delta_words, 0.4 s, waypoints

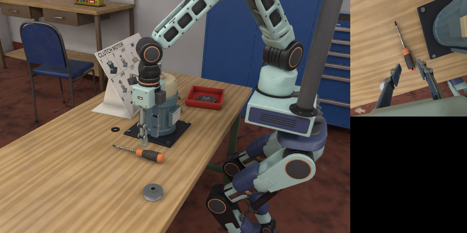R -62 513 838, 1 100 1, 49 -1 87, 52. Base. Camera 606, 2 46 89, 100 -4 0

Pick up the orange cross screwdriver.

R down 26 near 3 ccw 3 B500500500
